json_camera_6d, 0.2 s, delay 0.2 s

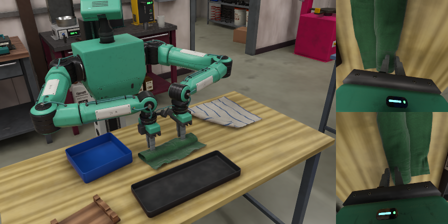R -71 143 1213, 5 88 47, 50 38 -78, 14. L 59 103 1276, 5 89 46, -49 -38 78, 16. Base. Camera 736, -4 -88 -48
{"right": {"position": [-0.071, 0.143, 1.213], "rotation": [0.864, -0.276, 0.421, 0.500, 0.382, -0.777], "gripper": 0.014}, "left": {"position": [0.059, 0.103, 1.276], "rotation": [-0.870, 0.269, -0.413, -0.490, -0.379, 0.785], "gripper": 0.016}, "base": [0.000, 0.000, 0.000]}

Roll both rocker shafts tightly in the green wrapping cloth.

{"right": {"position": [-0.078, 0.141, 1.225], "rotation": [0.864, -0.274, 0.423, 0.502, 0.392, -0.771], "gripper": 0.014}, "left": {"position": [0.053, 0.100, 1.288], "rotation": [-0.870, 0.271, -0.411, -0.490, -0.390, 0.780], "gripper": 0.016}, "base": [0.000, 0.000, 0.000]}
